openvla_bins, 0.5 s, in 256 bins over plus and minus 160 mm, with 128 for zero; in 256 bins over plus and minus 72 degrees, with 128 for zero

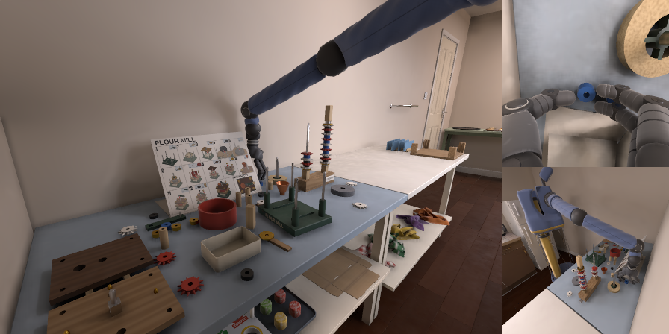R 7 69 1168, -1 99 13, 75 10 -65, 31, tips 0 -27 158, 15 26 160, -15 26 160. Base. Camera 376, -1 -97 -25

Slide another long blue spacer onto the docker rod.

129 130 129 128 128 128 50 128 129 128 128 127 128 128 126 128 128 128 128
